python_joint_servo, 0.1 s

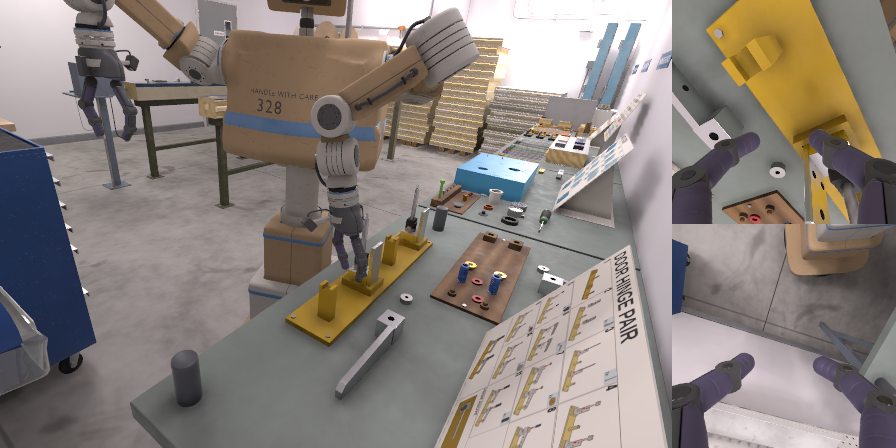R joints 142 36 -124 111 -75 37 74, 358 -291 1146, 0 0 -100, 12 99 0, 50, tips 0 -33 146, 0 33 147. L joints 106 10 -127 108 -64 6 -139, 341 208 919, -2 19 -98, -79 -60 -10, 41, tips 0 29 146, 0 -28 147. Torso joints 562. Base. Camera 969 275 1311, -89 -15 -42, -20 98 8
right.servo_j([2.480, 0.622, -2.169, 1.931, -1.316, 0.647, 1.292])
right.gripper.move(0.050)
right.move_thumb(0.000, -0.033, 0.146)
right.move_index(0.000, 0.033, 0.147)
left.servo_j([1.854, 0.180, -2.225, 1.882, -1.114, 0.109, -2.434])
left.gripper.move(0.041)
left.move_thumb(0.000, 0.029, 0.146)
left.move_index(0.000, -0.028, 0.147)
torso.move(0.562)
base.move(0.000, 0.000, 0.000)

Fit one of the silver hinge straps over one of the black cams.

right.servo_j([2.481, 0.622, -2.170, 1.931, -1.316, 0.647, 1.291])
right.move_thumb(0.000, -0.034, 0.146)
left.servo_j([1.835, 0.368, -2.238, 1.772, -1.040, 0.113, -2.425])
left.move_thumb(0.000, 0.030, 0.146)
left.move_index(0.000, -0.029, 0.147)
